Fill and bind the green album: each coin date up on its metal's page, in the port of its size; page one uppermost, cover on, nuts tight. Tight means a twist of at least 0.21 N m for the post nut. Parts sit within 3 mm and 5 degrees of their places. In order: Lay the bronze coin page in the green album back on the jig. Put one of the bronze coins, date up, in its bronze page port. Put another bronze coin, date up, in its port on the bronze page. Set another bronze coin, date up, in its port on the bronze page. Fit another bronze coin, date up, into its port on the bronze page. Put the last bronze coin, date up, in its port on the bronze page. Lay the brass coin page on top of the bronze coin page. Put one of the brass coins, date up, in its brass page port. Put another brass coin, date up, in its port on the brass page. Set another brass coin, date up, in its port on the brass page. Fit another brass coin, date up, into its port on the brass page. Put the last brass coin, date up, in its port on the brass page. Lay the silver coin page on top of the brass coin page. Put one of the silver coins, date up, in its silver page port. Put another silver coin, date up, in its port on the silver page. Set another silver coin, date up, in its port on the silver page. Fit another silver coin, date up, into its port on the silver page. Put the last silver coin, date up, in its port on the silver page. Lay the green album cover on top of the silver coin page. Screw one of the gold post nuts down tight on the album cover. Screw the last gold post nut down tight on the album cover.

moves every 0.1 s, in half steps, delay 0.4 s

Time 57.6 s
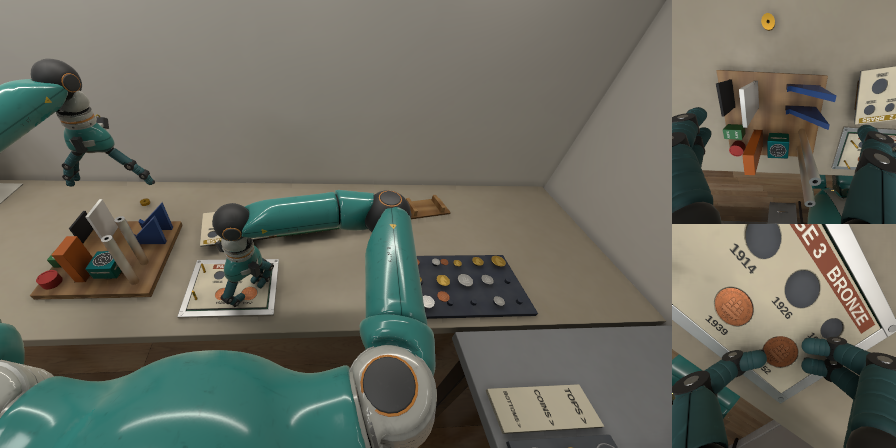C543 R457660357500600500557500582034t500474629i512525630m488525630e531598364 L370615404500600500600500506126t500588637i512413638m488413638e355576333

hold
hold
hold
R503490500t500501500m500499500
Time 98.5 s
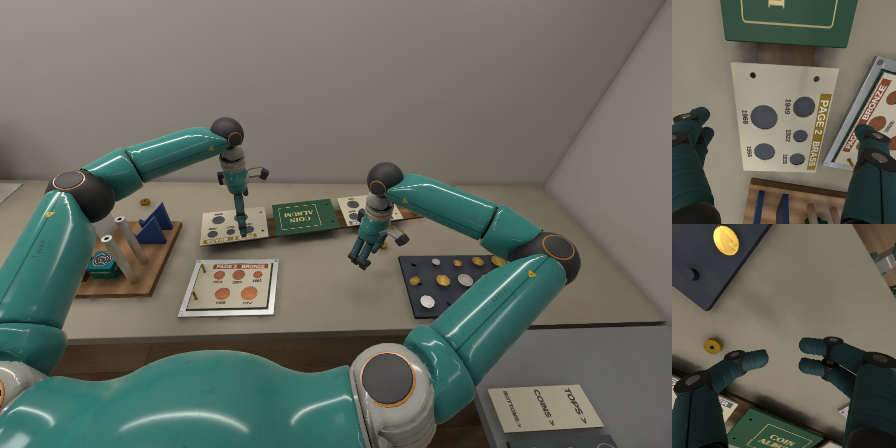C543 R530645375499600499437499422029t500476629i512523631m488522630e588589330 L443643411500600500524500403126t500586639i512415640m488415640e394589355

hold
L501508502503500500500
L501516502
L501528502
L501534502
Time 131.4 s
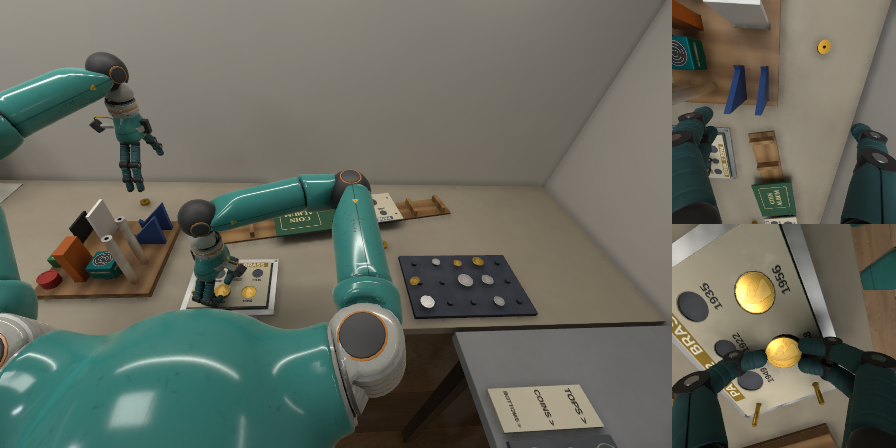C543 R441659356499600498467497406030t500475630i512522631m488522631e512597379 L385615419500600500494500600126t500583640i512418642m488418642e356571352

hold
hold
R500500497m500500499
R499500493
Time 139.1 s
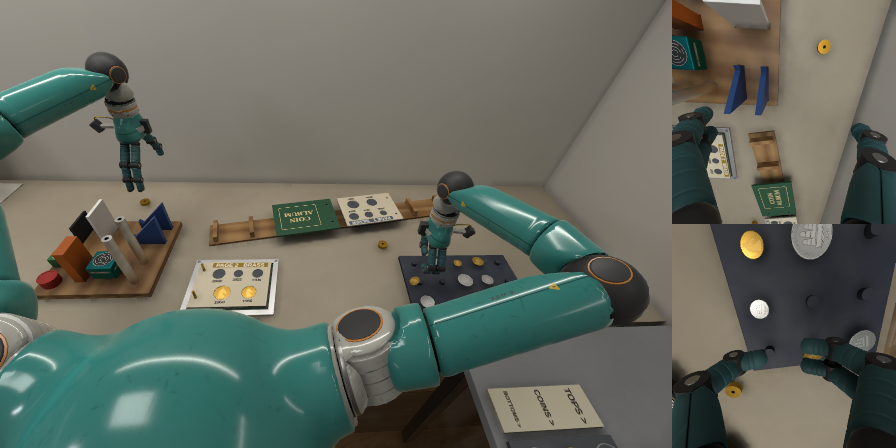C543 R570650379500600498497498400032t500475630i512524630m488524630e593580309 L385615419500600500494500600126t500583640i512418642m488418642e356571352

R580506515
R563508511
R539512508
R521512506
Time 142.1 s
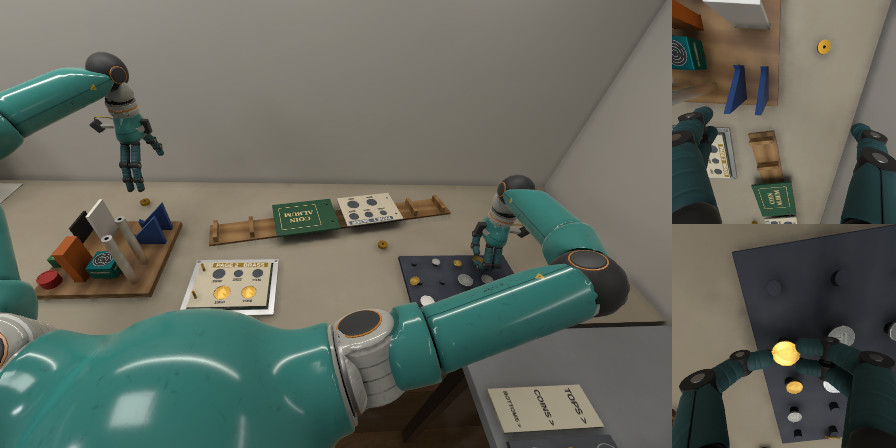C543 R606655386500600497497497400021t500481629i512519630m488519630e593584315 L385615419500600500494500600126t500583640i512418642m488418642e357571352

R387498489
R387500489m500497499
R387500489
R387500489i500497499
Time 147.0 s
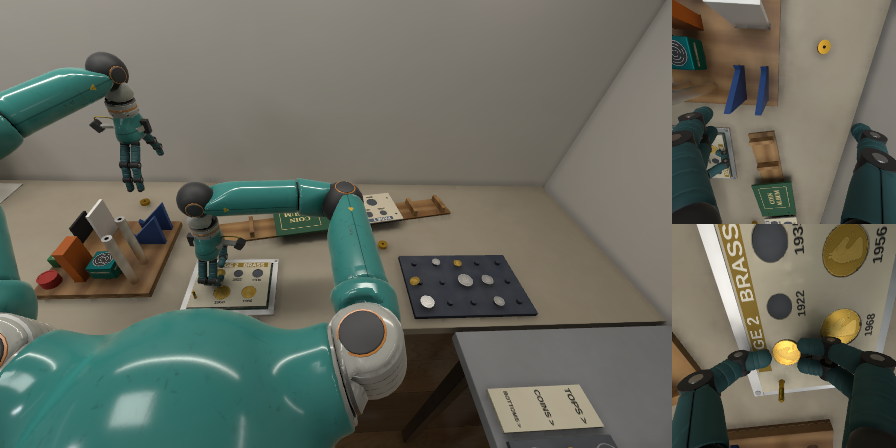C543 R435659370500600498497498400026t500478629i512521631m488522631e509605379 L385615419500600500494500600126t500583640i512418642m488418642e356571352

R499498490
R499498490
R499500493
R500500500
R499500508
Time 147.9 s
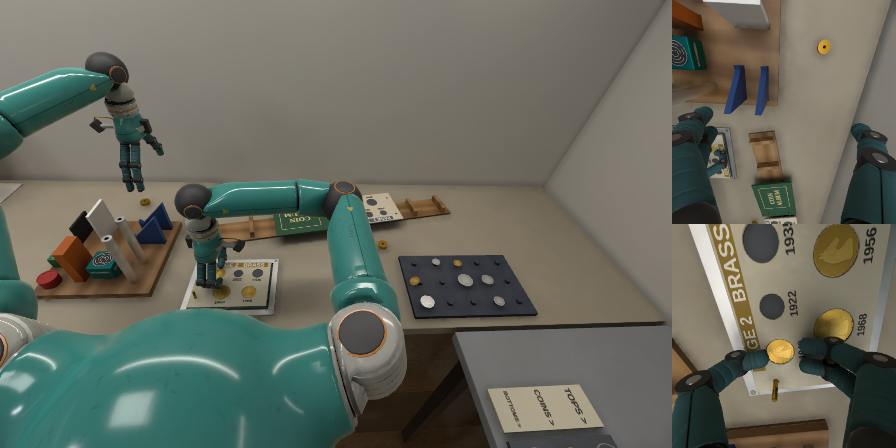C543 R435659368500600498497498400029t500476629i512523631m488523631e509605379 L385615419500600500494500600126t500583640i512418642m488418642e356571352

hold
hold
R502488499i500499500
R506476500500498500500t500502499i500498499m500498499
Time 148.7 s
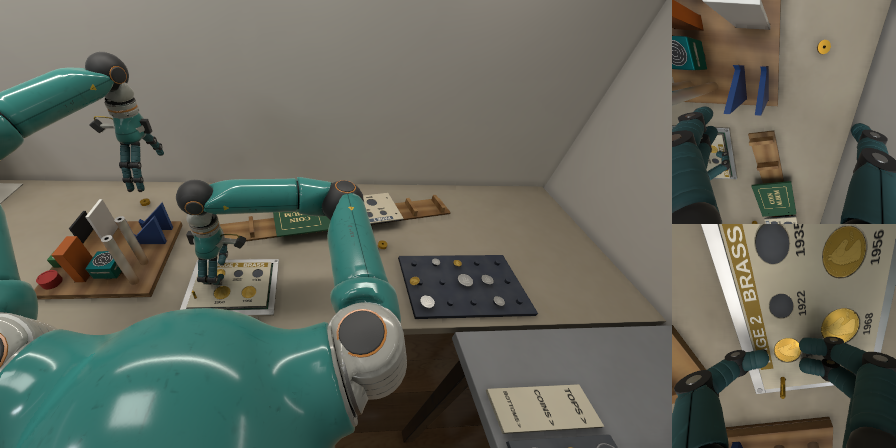C543 R436657370500600498497498400029t500476629i512523631m488523631e509604379 L385615419500600500494500600126t500583640i512418642m488418642e356571352

R610490510499476498500t500501500i500498500m500498500
R611496509499474498500t500500501i500501501m500501501
R610498510499472498500
R611500509499470498500
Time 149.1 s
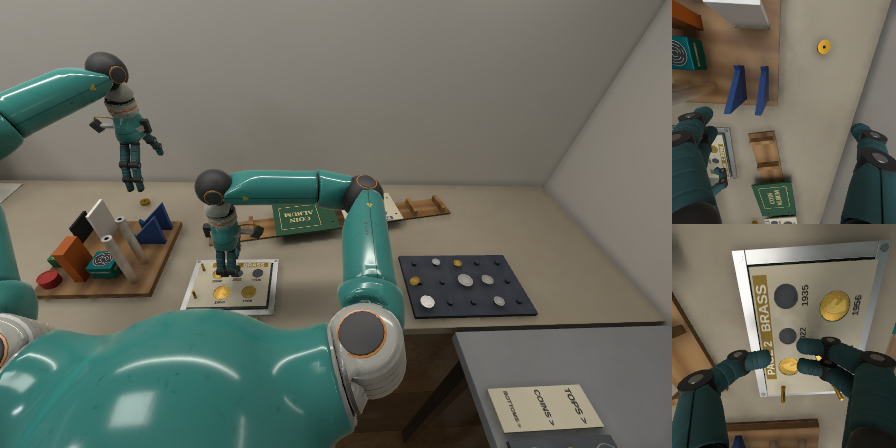C543 R448651371500600498507498400023t500479629i512520630m488520630e519600379 L385615419500600500494500600126t500583640i512418642m488418642e357571352

R611500509499470498500
R613500511500470500500
R611500512500470500500e600484432
R610500510499468498500
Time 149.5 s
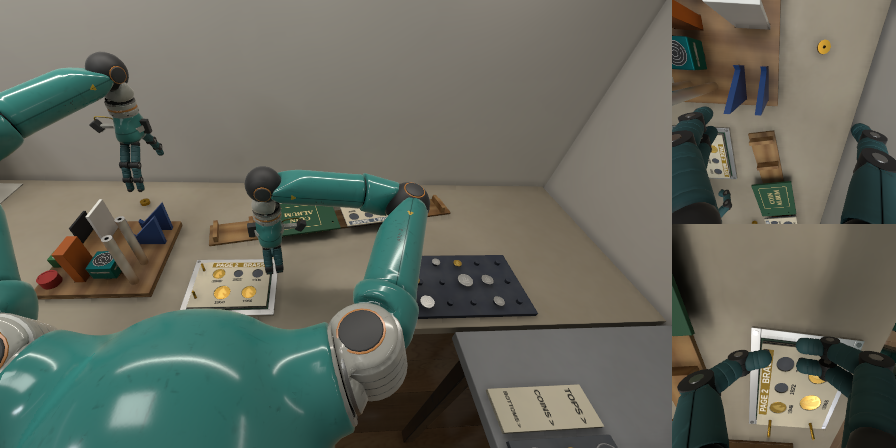C543 R472650373500600498526498404023t500479629i512520631m488520631e543600375 L385615419500600500494500600126t500583640i512418642m488418642e356571352

R610500510499468498500
R611502509500468500500
R611500509500466500500
R611500509499466498500
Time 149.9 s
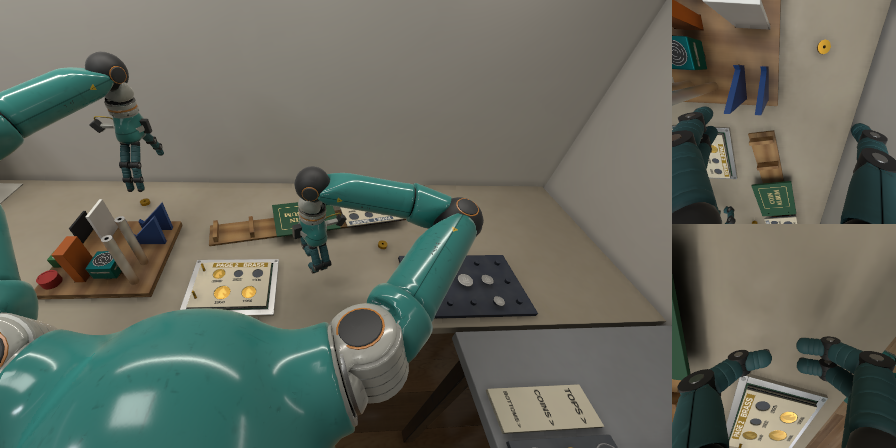C543 R496650376500600498547498412024t500479630i512520631m488520631e566599362 L385615419500600500494500600126t500583640i512418642m488418642e356571352

R611500512500468500500
R611500512500468500500
R610500510500468500500
R611500509500468500500
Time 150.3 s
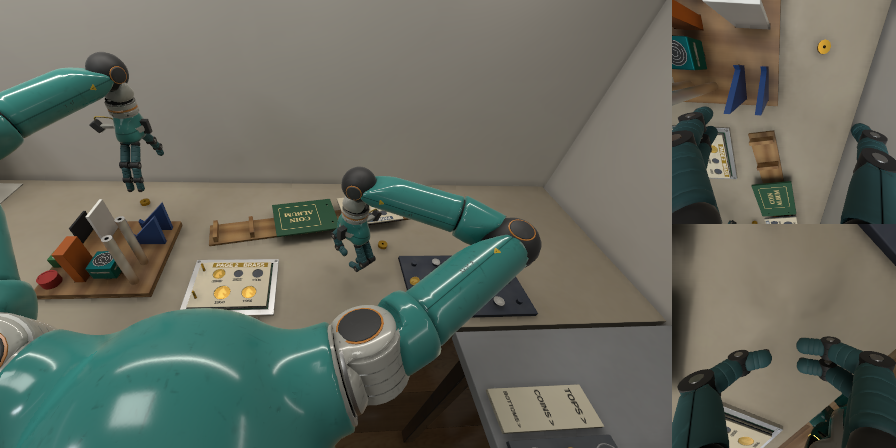C543 R520650377501600498567498426024t500479630i512520631m488520631e583595344 L385615419500600500494500600126t500583640i512418642m488418642e356571352

R613500511502468499500
R613500511502470499500
R610502510500472500500
R610502510499472498500
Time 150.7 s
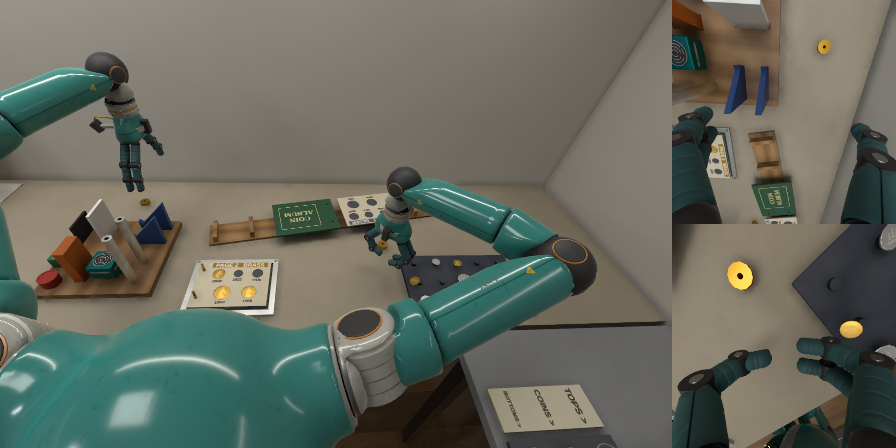C543 R544650380501600498582498443024t500479630i512520631m488520631e591588326 L385615419500600500494500600126t500583640i512418642m488418642e356571352

R607502510500474497500
R600504508502476499500
R585506506500482500500
R568506505500486500500
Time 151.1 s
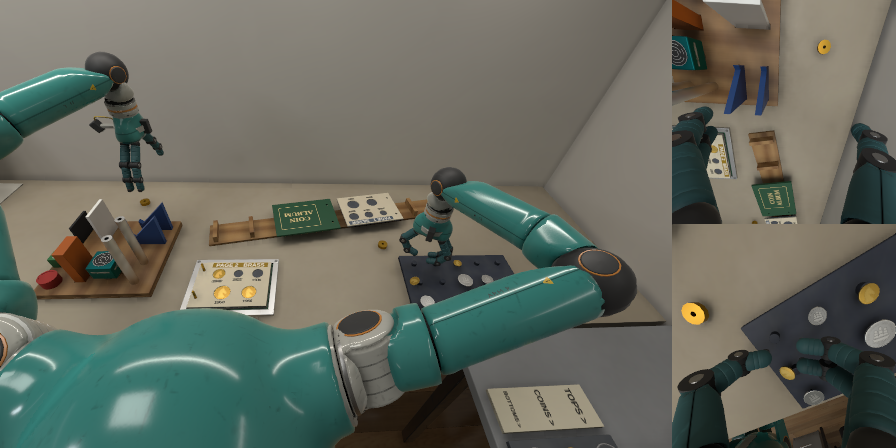C543 R568650382501600498592499462024t500479630i512520631m488520631e592581314 L385615419500600500494500600126t500583640i512418642m488418642e356571352

R544510504502490499500
R521514503
R507510502
hold
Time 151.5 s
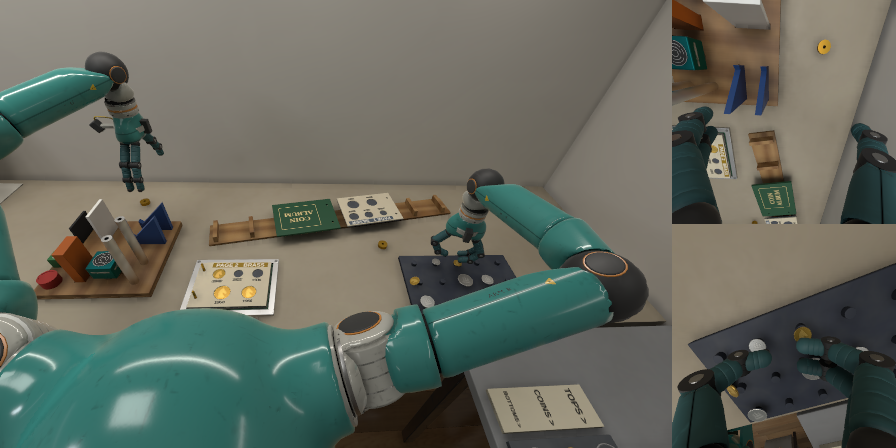C543 R588651383501600498597498476024t500479630i512520631m488520631e592580311 L385615419500600500494500600126t500583640i512418642m488418642e356571352

hold
hold
hold
R500508500
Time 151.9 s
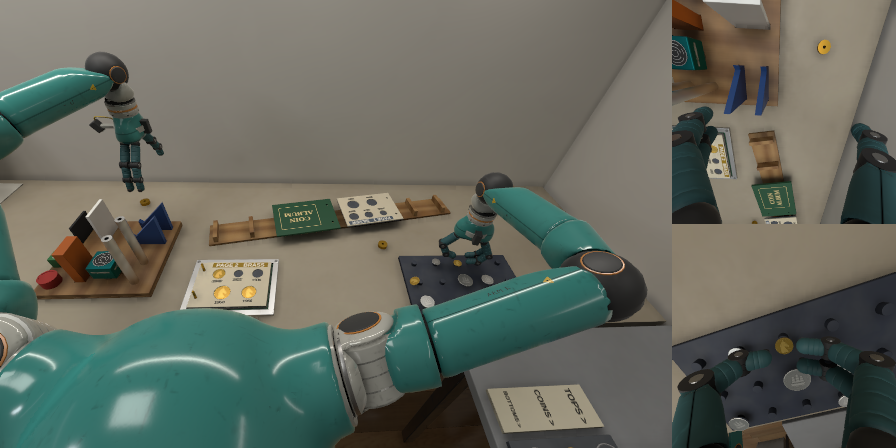C543 R593653384502600499598498479024t500479630i512520631m488520631e592580311 L385615419500600500494500600126t500583640i512418642m488418642e356571352

R500516497
R500520497
R500518500
R501514502
R501508502t500504500i500495500m500496500
Rt500505500m500495500
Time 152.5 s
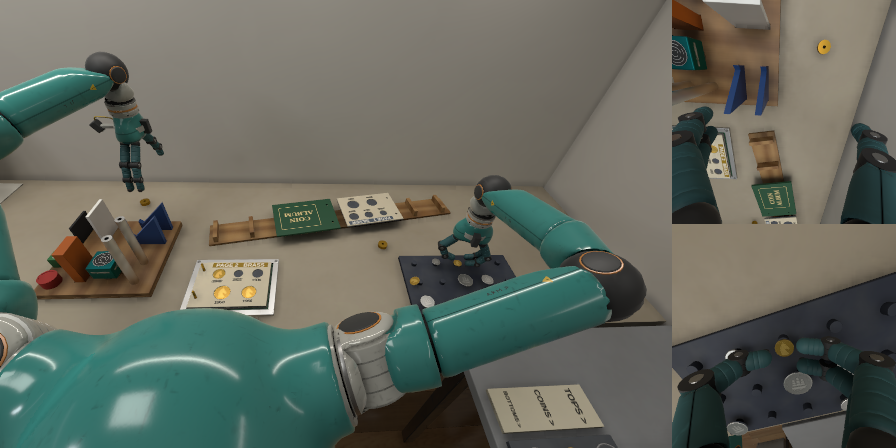C543 R593655384502600499598498479024t500479630i512520631m488520631e592580311 L385615419500600500494500600126t500583640i512418642m488418642e356571352

R499500498i500495500m500495500
R499500498t500503500i500495500m500495500
Rt500503500i500495500m500495500
Rt500498500i500497500m500498500
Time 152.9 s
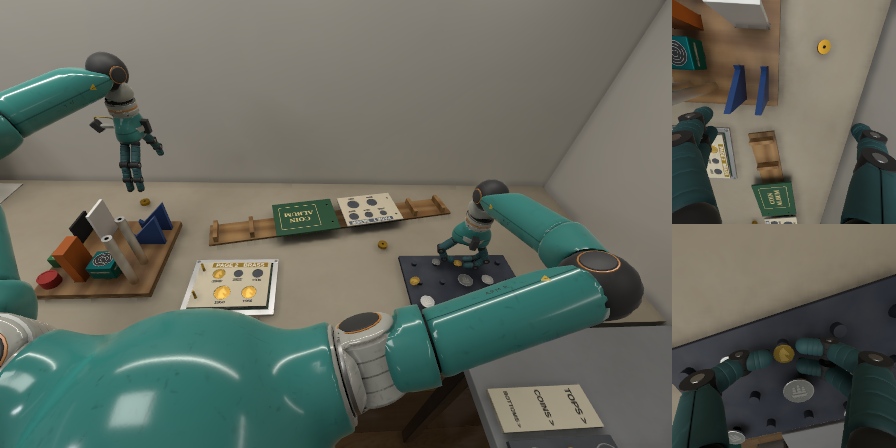C543 R593658384502600499598498479020t500481630i512518631m488519631e593581312 L385615419500600500494500600126t500583640i512418642m488418642e356571352

Rt500500498i500498498m500498498
Rt500503497i500497497m500497497
Ri500498498m500498498
Rt500505498
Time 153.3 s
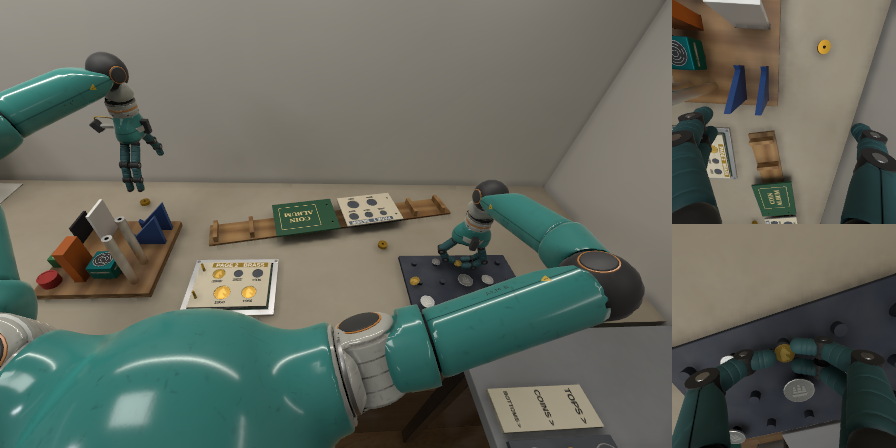C543 R593658384502600499598498479013t500484630i512514632m488514632e593581312 L385615419500600500494500600126t500583640i512418642m488418642e356571352

Ri500497499m500497499
R500498500
R500488500
R494480500
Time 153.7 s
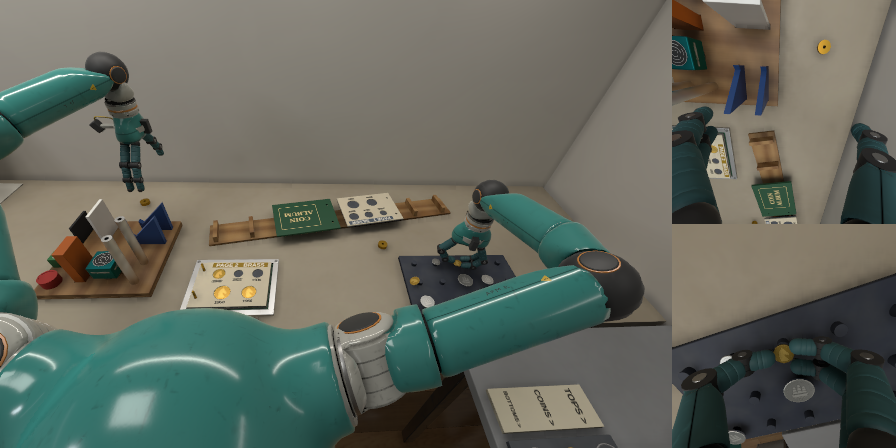C543 R593658384502600499598498479013t500483629i512513630m488514630e593581312 L385615419500600500494500600126t500583640i512418642m488418642e356571352

R469480498i500496498e502502493
R439486494
R413492491
R399496487
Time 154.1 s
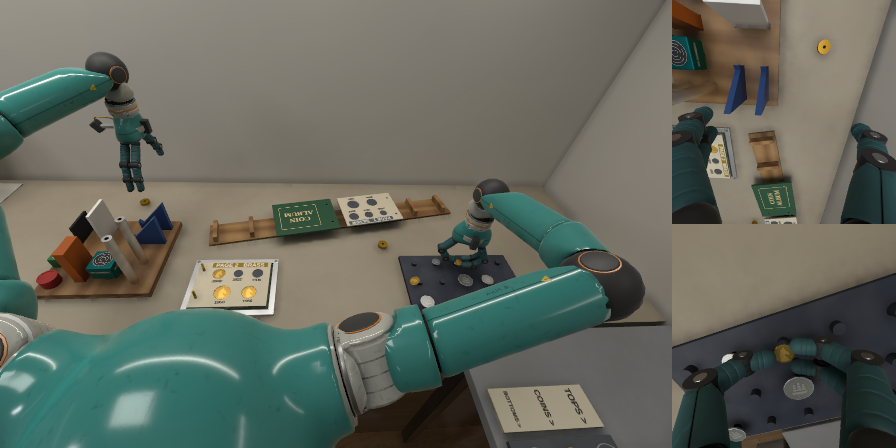C543 R593656384502600499598498479013t500483629i512514631m488514631e592580312 L385615419500600500494500600126t500583640i512418642m488418642e356571352

R390498490
R389498491498500501500
R387500489
R389500488
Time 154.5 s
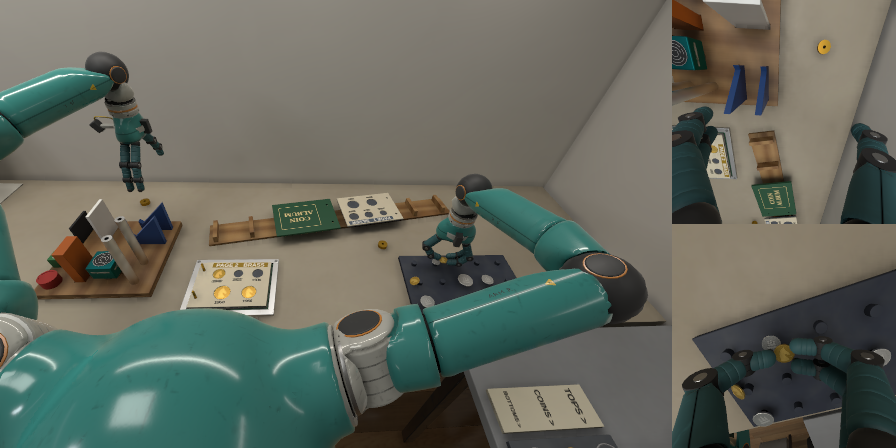C543 R578654382502600499598498479013t500483629i512514631m488514631e593580311 L385615419500600500494500600126t500583640i512418642m488418642e357571352

R389500488
R390500490
R390500490e478534575
R387500489e469532583
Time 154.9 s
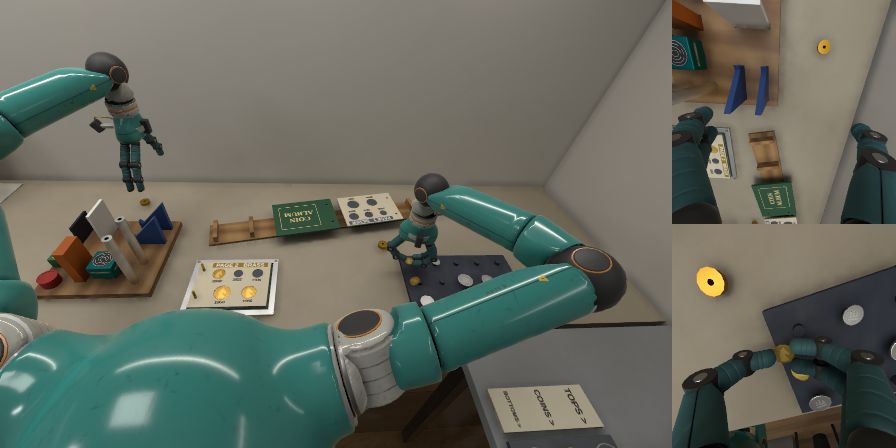C543 R555653380502600499598498479013t500483629i512514631m488514631e592583317 L385615419500600500494500600126t500583640i512418642m488418642e357571352

R387500489
R389500488
R390500490
R389500488
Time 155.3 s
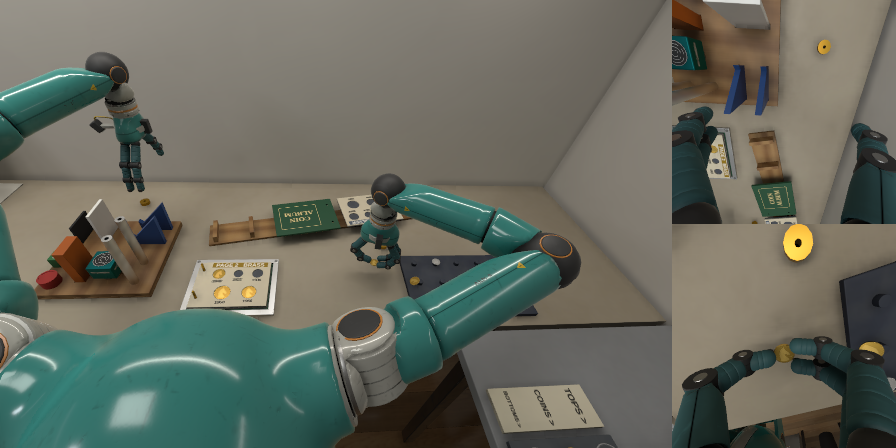C543 R531653378502600499598498480013t500483629i512514631m488514631e590590330 L385615419500600500494500600126t500583640i512418642m488418642e357571352

R389500488498500501500
R389500488e407516579
R390500490
R390500490
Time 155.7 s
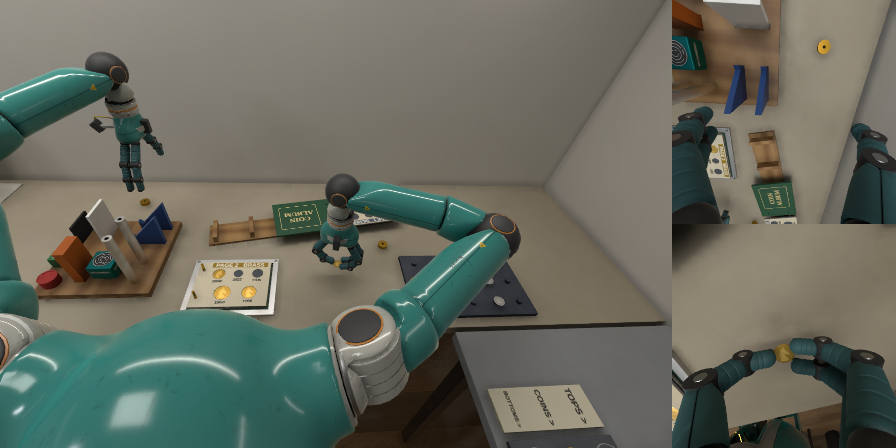C543 R507653375502600499598498479013t500483629i512514631m488514631e579598350 L385615419500600500494500600126t500583640i512418642m488418642e357571352

R389502488
R390502490
R393502490
R400504489
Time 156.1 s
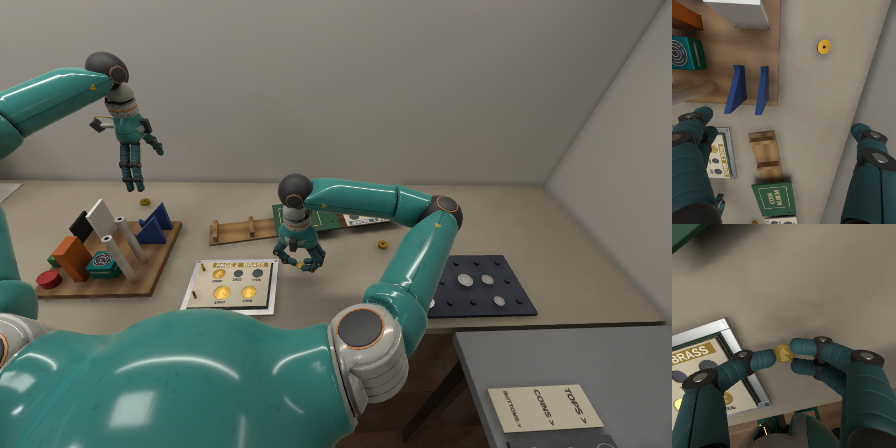C543 R483653373501600498598498479013t500483629i512514631m488514631e559602368 L385615419500600500494500600126t500583640i512418642m488418642e357571352

R416504491
R434508494
R459510496
R480512499
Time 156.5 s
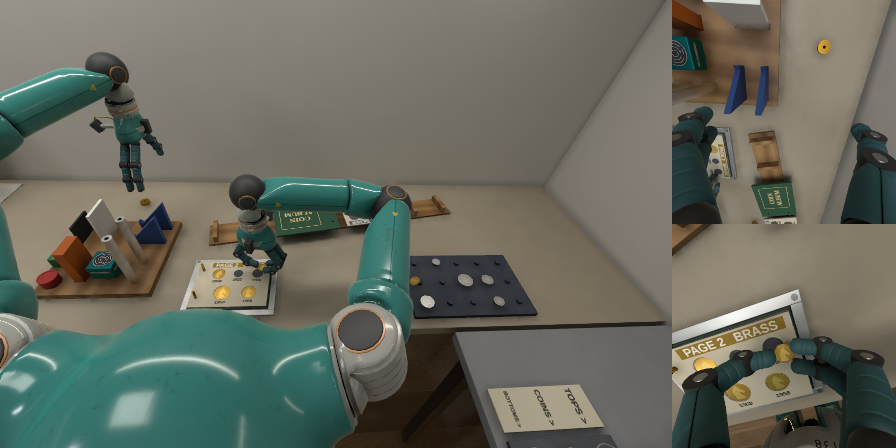C543 R460654371502600498598498479013t500483629i512514631m488514631e535605377 L385615419500600500494500600126t500583640i512418642m488418642e357571352

R493510501
hold
hold
hold
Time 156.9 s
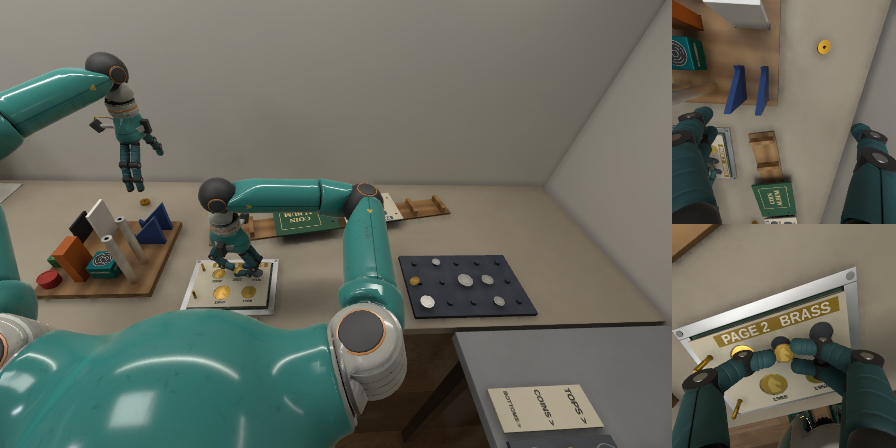C543 R447656369501600498598498479013t500483629i512514631m488514631e520606379 L385615419500600500494500600126t500583640i512418642m488418642e357571352

hold
R500504500
R500508500502500499500
R498510501
R500510503
hold
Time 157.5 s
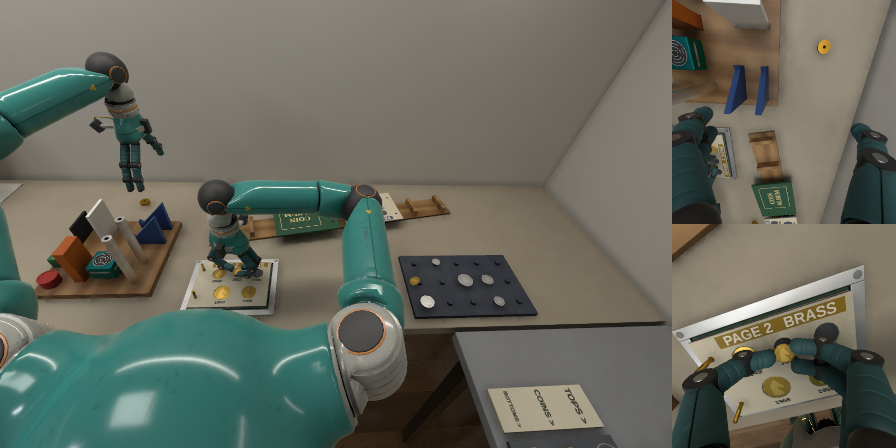C543 R447657370501600498598499479013t500483629i512514631m488514631e520606379 L385615419500600500494500600126t500583640i512418642m488418642e357571352

R500502500t500503499m500497499
R500500500t500501500i500499500m500499500
Rt500499500i500501500m500501500
Rt500498500i500503500m500503500
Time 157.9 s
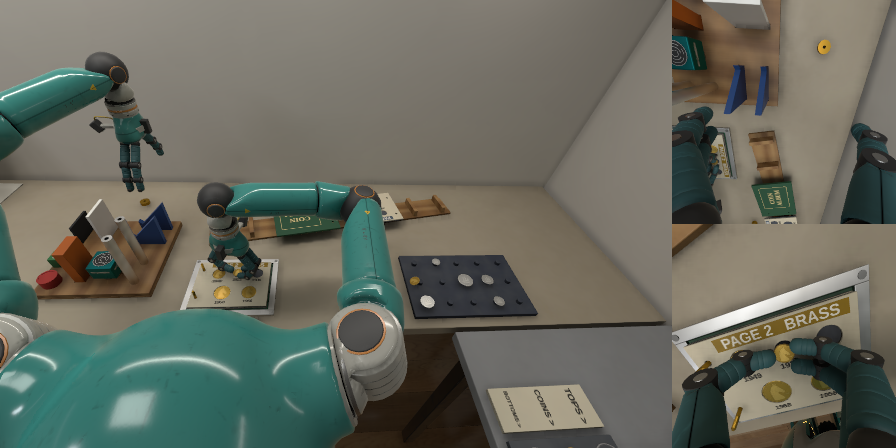C543 R447658370502600499598498479013t500483629i512514631m488514631e519607379 L385615419500600500494500600126t500583640i512418642m488418642e357571352

Rt500496500i500504500m500504500
Rt500498500i500504500m500504500
Ri500503500
hold
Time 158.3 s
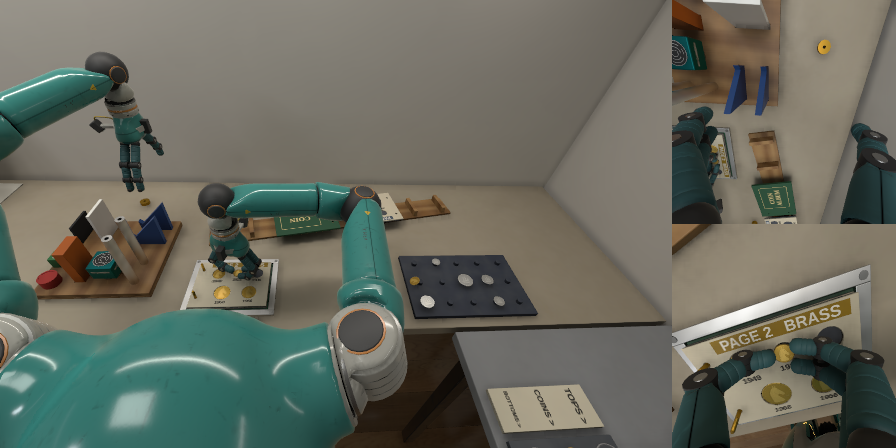C543 R447659370502600499598498479013t500483630i512513631m488514631e519607379 L385615419500600500494500600126t500583640i512418642m488418642e357571352

hold
R504500499
R507498499
R509498498
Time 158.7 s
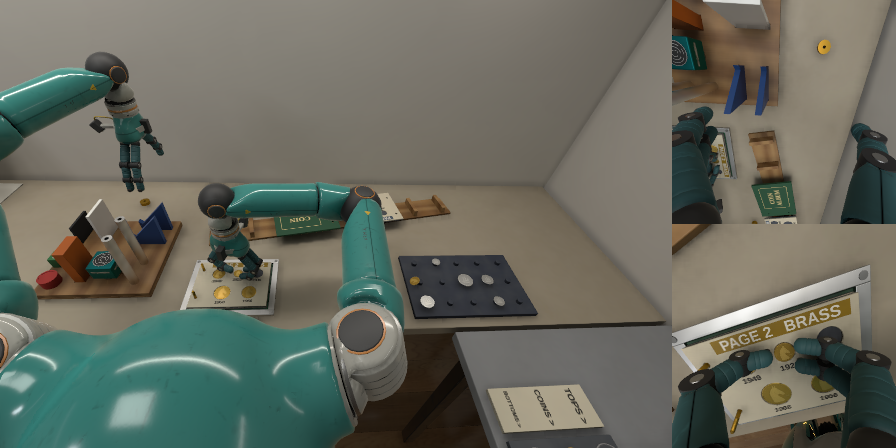C543 R447659370502600499598498479021t500480630i512518631m488518631e519607379 L385615419500600500494500600126t500583640i512418642m488418642e357571352

R506500498
R497502500
R491500502
R489500502
R489500502
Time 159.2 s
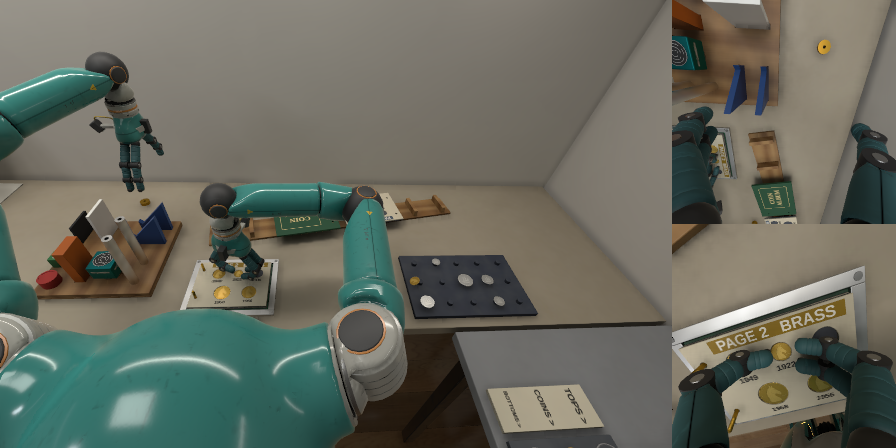C543 R448659370502600499598498479021t500480630i512518631m488519631e521607379 L385615419500600500494500600126t500583640i512418642m488418642e357571352

Re494492500
hold
hold
hold
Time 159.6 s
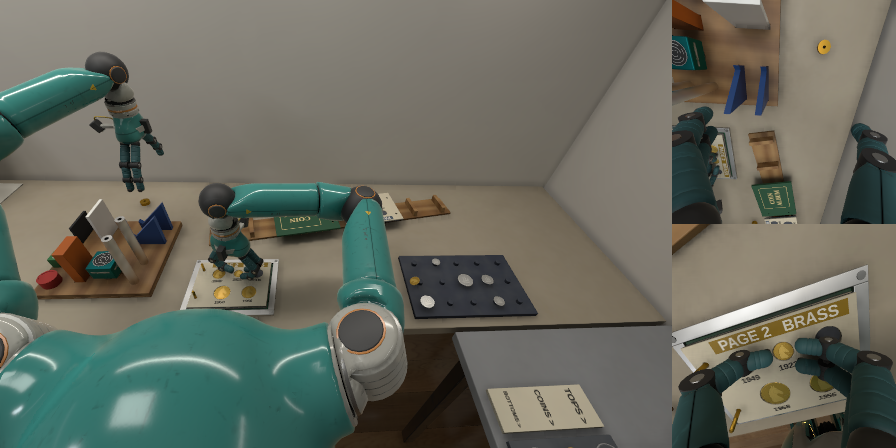C543 R447659370502600499598498479021t500480630i512518631m488519631e519607379 L385615419500600500494500600126t500583640i512418642m488418642e357571352

R501488502t500499500i500502500m500501500
R506474500500506500500
R528464499500522500500m500501500
R557464498500538500500t500499500
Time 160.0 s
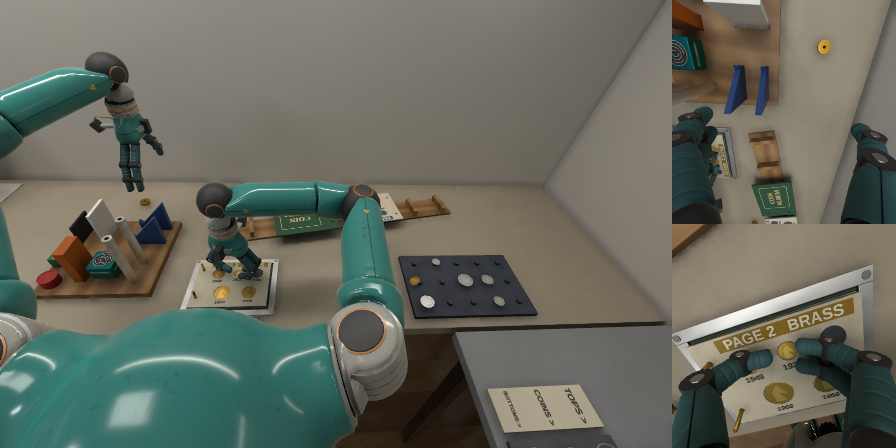C543 R446659370502600499598498479021t500480630i512518631m488519631e519606379 L385615419500600500494500600126t500583640i512418642m488418642e356571352

R587470499501556502500
R605480499500570500500
R611490499498578501500
R608496499498580501500
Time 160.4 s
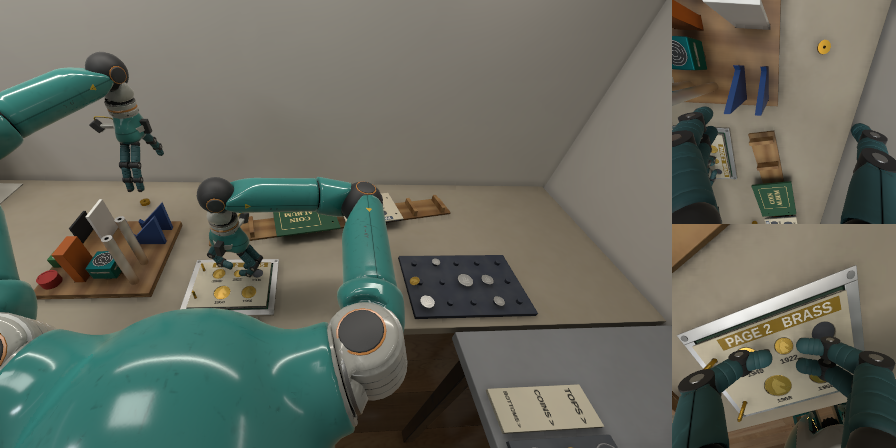C543 R449654370502600498596498473023t500480630i512520631m488519631e521604379 L385615419500600500494500600126t500583640i512418642m488418642e356571352

R605498499500580500500
R601500500499580498500
R595500500499580498500e592478438
R595500500499580498500e591474428
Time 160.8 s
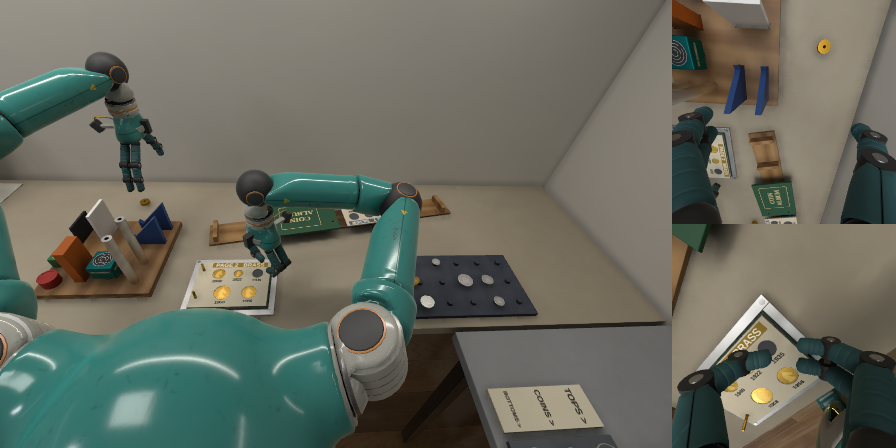C543 R469649370500600499572499431024t500479629i512520631m488520631e543601375 L385615419500600500494500600126t500583640i512418642m488418642e356571352

R595500500500580500500e584474419
R595500500500580500500
R594502498500578500500
R595500500499578498500
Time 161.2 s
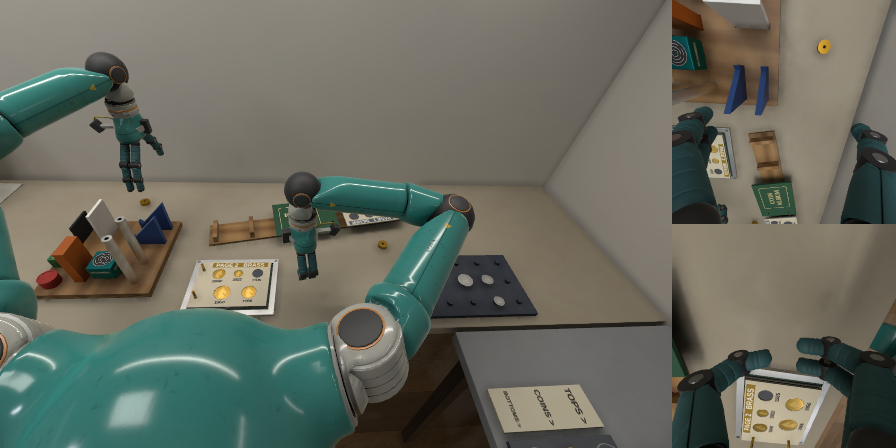C543 R491649369499600499521499402024t500479629i512520631m488520631e565598363 L385615419500600500494500600126t500583640i512418642m488418642e356571352

R597500498499580498500
R598500500500580500500
R602500499500578500500
R605502499499578498500
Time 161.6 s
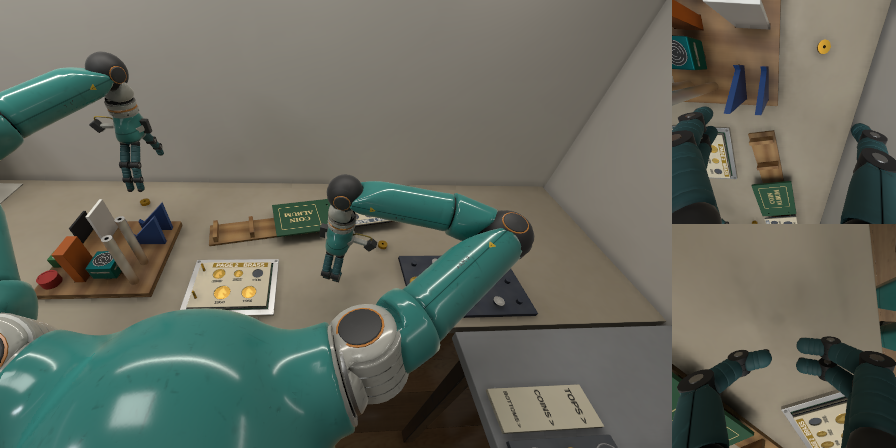C543 R511649369499600499463499407024t500479629i512520631m488520631e582592344 L385615419500600500494500600126t500583640i512418642m488418642e356571352

R606502500499576498500
R603504500499570498500
R592506499502558499500
R574508499502544499500e500488457
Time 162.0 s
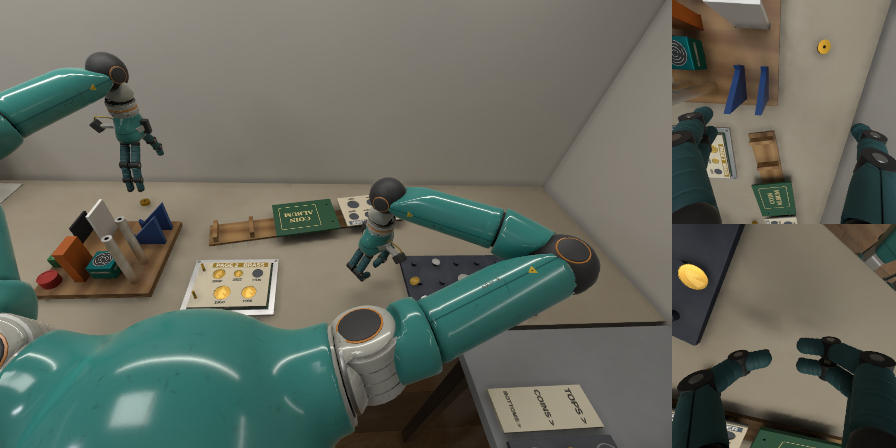C543 R533649369499600500417499444024t500479629i512520631m488520631e591585322 L385615419500600500494500600126t500583640i512418642m488418642e356571352

R547510499499528498500
R524512500499514498500
R510510499
R503504500
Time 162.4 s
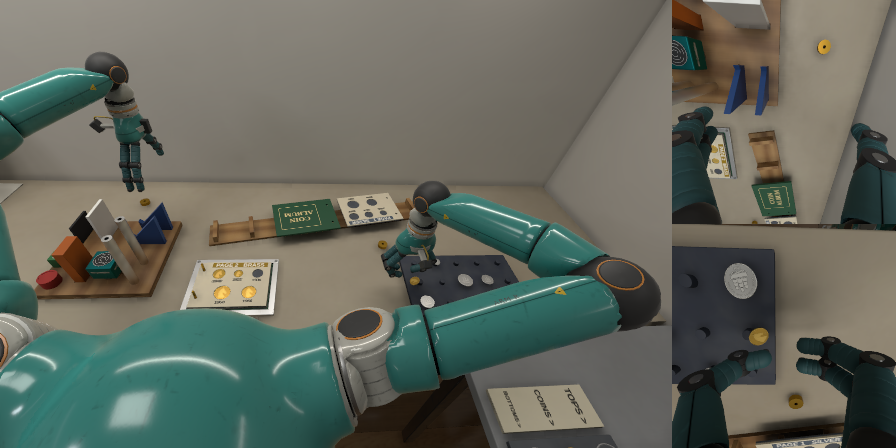C543 R554650369499600500400499492024t500479629i512520631m488520631e592577306 L385615419500600500494500600126t500583640i512418642m488418642e356571352

hold
hold
hold
R496508501500504500500
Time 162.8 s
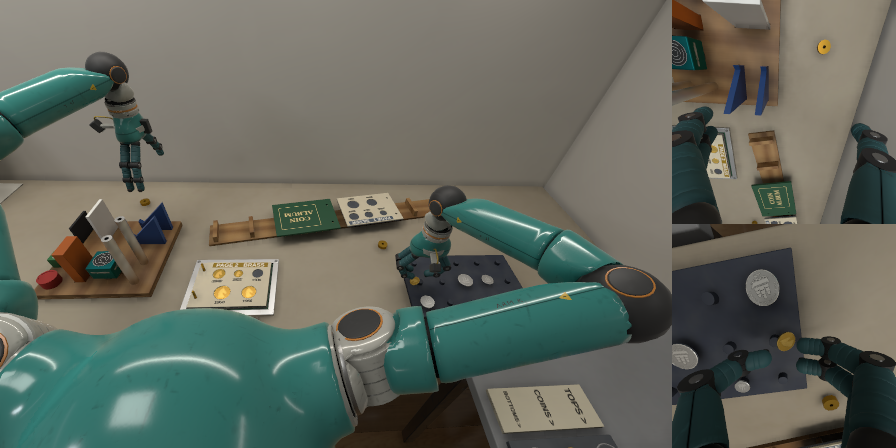C543 R561652368500600499400500506024t500479629i512520631m488520631e592577303 L385615419500600500494500600126t500583640i512418642m488418642e356571352

R492516499501508502500
R493522498500510500500
R497522500500510500500
R496516501
R496508501
R493504501
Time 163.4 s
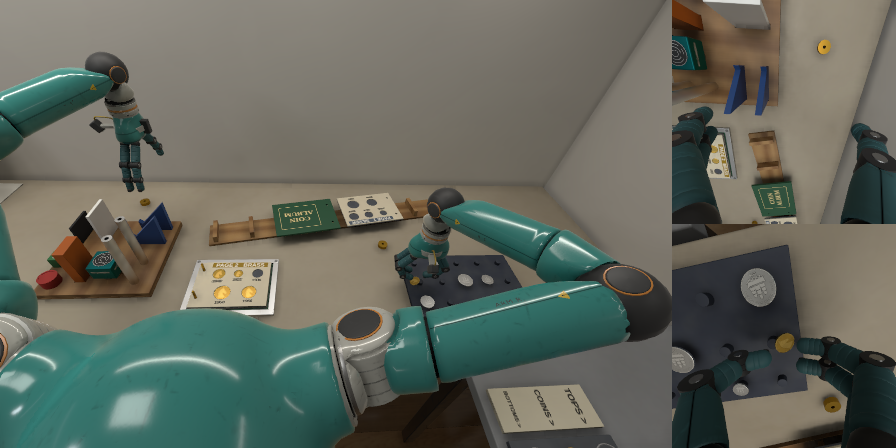C543 R560654368500600500400500508024t500479629i512520631m488520631e592577304 L385615419500600500494500600126t500583640i512418642m488418642e356571352

R489502502
R484500503
R484498503
R490498501
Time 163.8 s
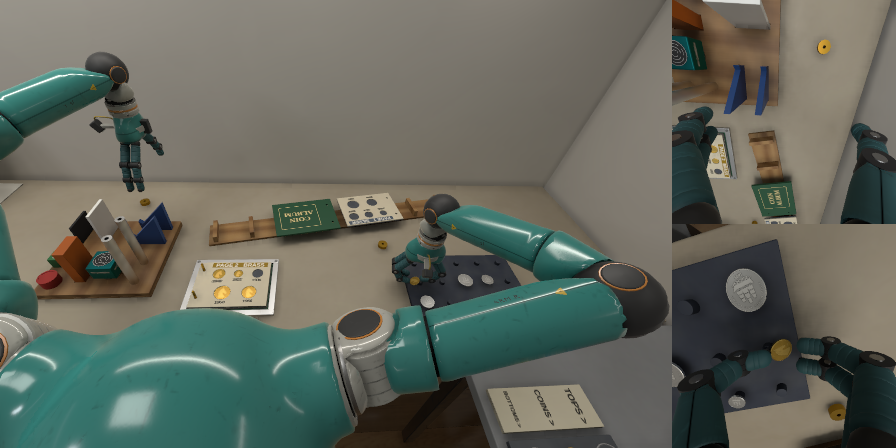C543 R560657368500600500401500513024t500479629i512520631m488520631e593578305 L385615419500600500494500600126t500583640i512418642m488418642e357571352

hold
R504500499
R510500499
hold
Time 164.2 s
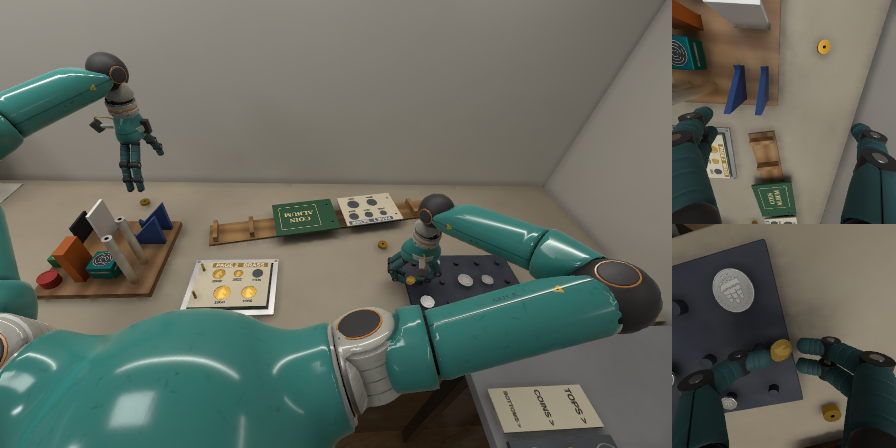C543 R557658369500600500401500512024t500479630i512520631m488520631e593579307 L385615419500600500494500600126t500583640i512418642m488418642e357571352

hold
hold
R500492500500498500500i500499500
R500486500500492500500
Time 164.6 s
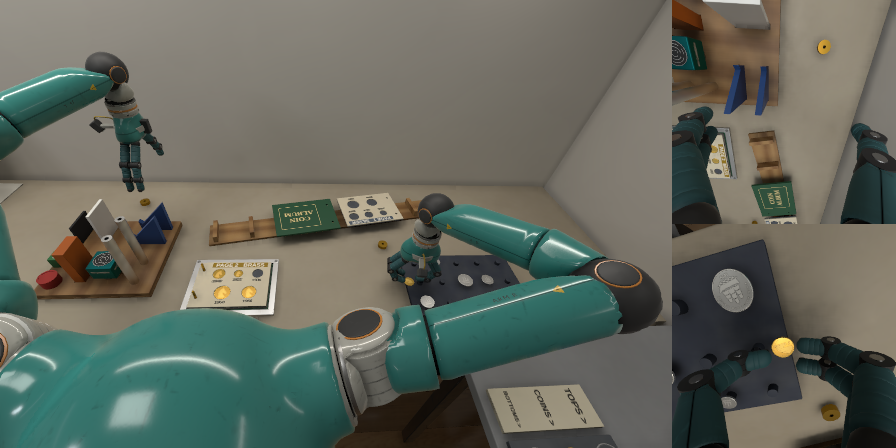C543 R557657369500600500401500512024t500479630i512520631m488520631e593579306 L385615419500600500494500600126t500583640i512418642m488418642e357571352

R500488500500476500500
R500494500500460500500
R500496500500442500500
R500498500500432500500
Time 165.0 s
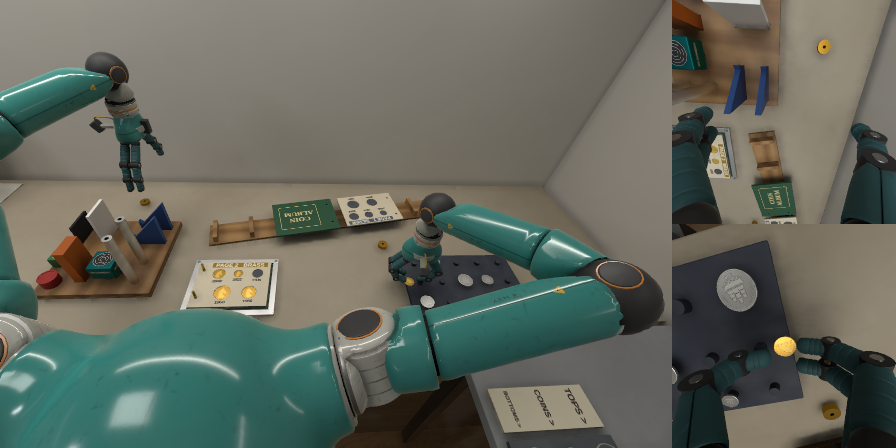C543 R557656369500600500401500511024t500479629i512520631m488520631e593578306 L385615419500600500494500600126t500583640i512418642m488418642e356571352

R500498500500426500500
R500496500500424500500
R500496500500422500500
R500498500500422500500
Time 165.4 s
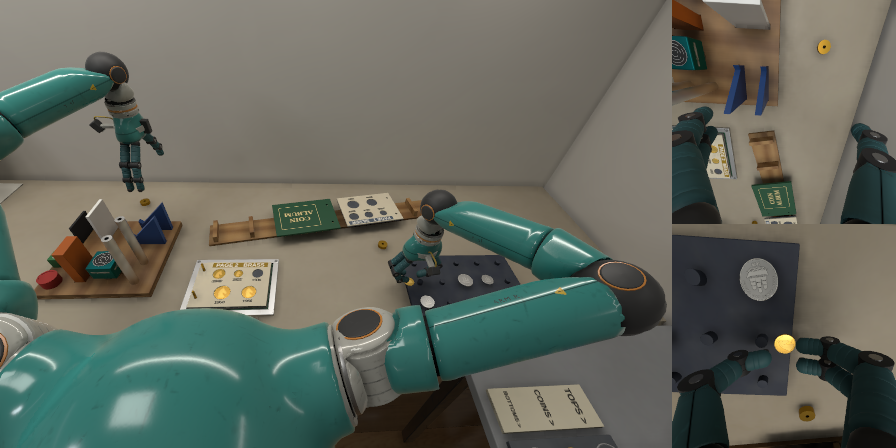C543 R557655369499600500403499477023t500479630i512520631m488520631e593578306 L385615419500600500494500600126t500583640i512418642m488418642e356571352

R500498500498426501500
R500496500498432501500e503508500
R500496500500442500500
R500498500500454500500
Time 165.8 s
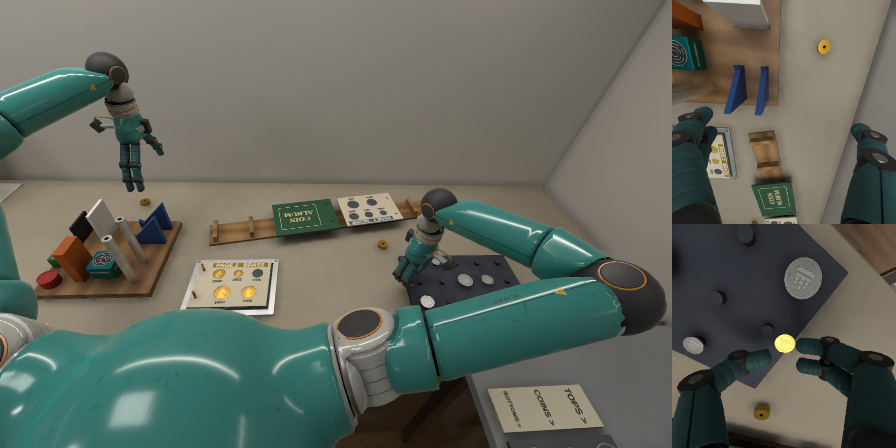C543 R557654369500600499430499429023t500479630i512519631m488520631e592578306 L385615419500600500494500600126t500583640i512418642m488418642e356571352

R502496499500472500500
R503496497500486500500
R502496499500494500500
hold
